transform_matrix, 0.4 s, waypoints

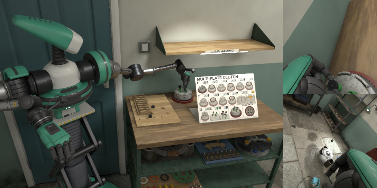R 485 -203 278, 13 2 -99, 97 21 13, 5, tips 15 32 125, 16 61 126, 7 43 74, -10 40 66, -21 39 59. L 136 902 103, -1 -1 -100, 18 -98 1, 8, tips 17 -30 124, 17 -62 125, 7 -43 70, -9 -40 62, -21 -39 56. Base. Camera 1076 -389 801, -67 59 -44, 66 75 0
right matrix: -0.212 0.968 0.133 0.485 0.977 0.211 0.020 -0.203 -0.009 0.134 -0.991 0.278; gripper: 0.005; thumb: 0.015 0.032 0.125; index: 0.016 0.061 0.126; middle: 0.007 0.043 0.074; ring: -0.010 0.040 0.066; little: -0.021 0.039 0.059
left matrix: 0.983 0.185 -0.009 0.136 0.185 -0.983 -0.009 0.902 -0.011 0.007 -1.000 0.103; gripper: 0.008; thumb: 0.017 -0.030 0.124; index: 0.017 -0.062 0.125; middle: 0.007 -0.043 0.070; ring: -0.009 -0.040 0.062; little: -0.021 -0.039 0.056
base: 0.000 0.000 0.000

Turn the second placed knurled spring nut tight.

right matrix: -0.212 0.968 0.133 0.485 0.977 0.211 0.020 -0.202 -0.009 0.134 -0.991 0.278; thumb: 0.015 0.033 0.125; middle: 0.006 0.043 0.074
left matrix: 0.958 -0.286 -0.014 0.136 -0.286 -0.958 -0.006 0.904 -0.012 0.010 -1.000 0.102; gripper: 0.000; thumb: 0.016 -0.055 0.115; index: 0.020 -0.040 0.116; middle: 0.007 -0.043 0.065; ring: -0.010 -0.040 0.058; little: -0.021 -0.040 0.052
